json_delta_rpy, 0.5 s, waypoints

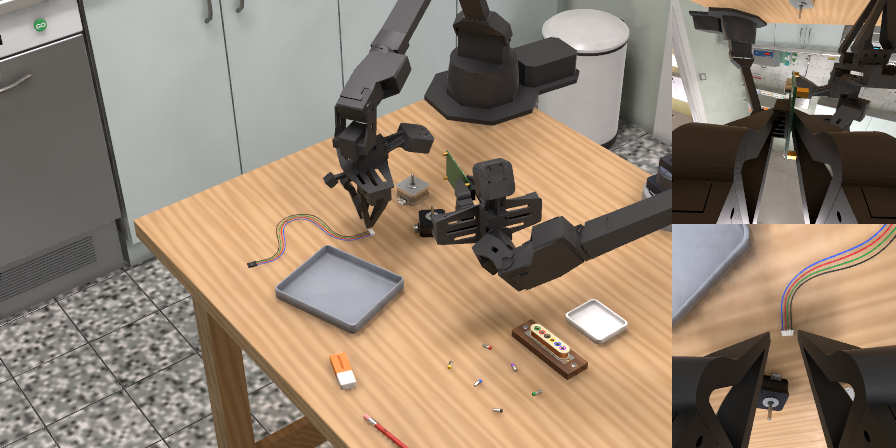R 446 -192 859, -6 -1 -100, -11 -99 1, 25. L 361 -41 986, -22 -97 2, 97 -22 -4, 10. Camera 1062 1082 1907, -32 -73 -60, -90 44 -5

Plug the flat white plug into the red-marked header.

{"right": {"position": {"x": -4.5, "y": -3.3, "z": -26.5}, "rotation": {"roll": 0.5, "pitch": 1.1, "yaw": -0.2}}, "left": {"position": {"x": 0.1, "y": 0.0, "z": 0.1}, "rotation": {"roll": -0.3, "pitch": -1.3, "yaw": 0.1}, "grip": 0.01}}
